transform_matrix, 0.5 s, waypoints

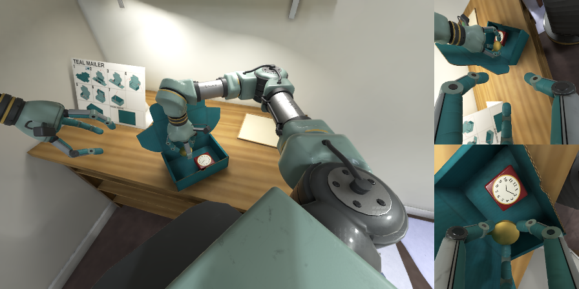R 468 -198 101, -1 -1 -100, -28 96 -1, 45, tips 0 -31 146, 25 13 145, -28 15 146. L 542 10 255, -10 -64 -77, -69 60 -41, 71, tips 0 43 146, 38 -22 146, -38 -22 147. Base. Head -40 48. Camera 96 -42 570, 51 -43 -75, -64 -77 1
right matrix: -0.960 -0.280 -0.006 0.468 -0.280 0.960 -0.008 -0.198 0.008 -0.006 -1.000 0.101; gripper: 0.045; thumb: 0.000 -0.031 0.146; index: 0.025 0.013 0.145; middle: -0.028 0.015 0.146
left matrix: -0.721 -0.686 -0.099 0.542 -0.485 0.601 -0.635 0.010 0.495 -0.410 -0.766 0.255; gripper: 0.071; thumb: 0.000 0.043 0.146; index: 0.038 -0.022 0.146; middle: -0.038 -0.022 0.147
base: 0.000 0.000 0.000
head: -0.691 0.839

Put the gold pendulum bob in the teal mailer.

right matrix: -0.964 -0.267 -0.004 0.471 -0.267 0.964 -0.004 -0.193 0.005 -0.003 -1.000 0.019; gripper: 0.030; thumb: 0.000 -0.021 0.143; index: 0.015 0.007 0.142; middle: -0.018 0.005 0.142
left matrix: -0.721 -0.686 -0.099 0.541 -0.485 0.601 -0.635 0.009 0.496 -0.410 -0.766 0.255; thumb: 0.000 0.043 0.147; index: 0.037 -0.021 0.146
